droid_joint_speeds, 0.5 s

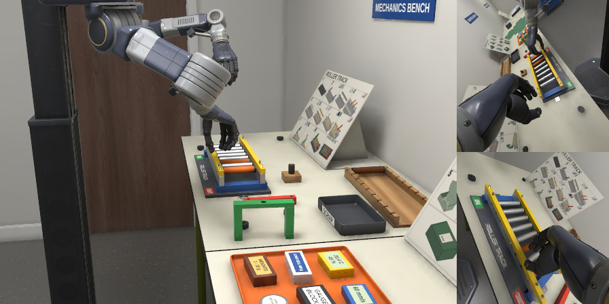R joints 45 69 -121 126 20 -61 67, 341 -49 111, 0 1 -100, 83 57 0, 26, tips 15 26 124, 21 67 125, 4 67 126, -13 67 121, -28 69 109. L joints 79 82 -83 93 118 -85 -70, 401 300 249, 0 0 -100, -9 100 0, 26, tips 15 -26 125, 21 -67 126, 4 -67 125, -13 -68 122, -27 -69 109. Torso joints 657. Base. Camera 169 -1487 511, 14 95 -28, 99 -15 -2

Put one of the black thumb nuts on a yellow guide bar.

[0.23, 0.40, -0.08, 0.03, 0.30, 0.59, -0.40, 0.73, 0.000, 0.000, 0.000, 0.000, 0.000, 0.000, 0.000, 0.000, 0.000, 0.000, 0.000, 0.000, 0.000, 0.000, 0.000, 0.00, 0.01, 0.01, 0.00, 0.01, -0.01, 0.00, 0.73, 0.000, 0.000, 0.000, 0.000, 0.000, 0.000, 0.000, 0.000, 0.000, 0.000, 0.000, 0.000, 0.000, 0.000, 0.000, -0.004, 0.000, 0.000, 0.000]
